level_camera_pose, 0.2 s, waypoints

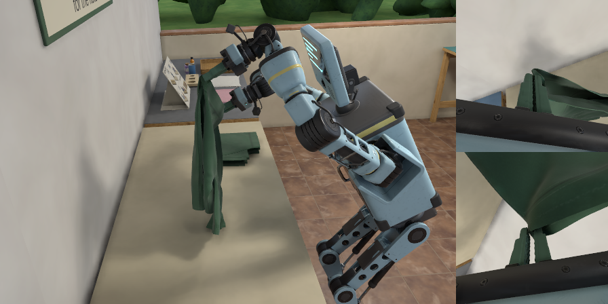R -52 566 1450, -88 47 -4, -29 -61 -74, 9. L -72 349 1183, -86 51 -6, 24 51 83, 2. Base. Camera 1764, -1 46 89, 100 3 0
R487642613412547496471439426009 L482587546414551494524551583002 B500500500

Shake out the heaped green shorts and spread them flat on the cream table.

R486635617413548496475449418006 L483590544414551494519542589000
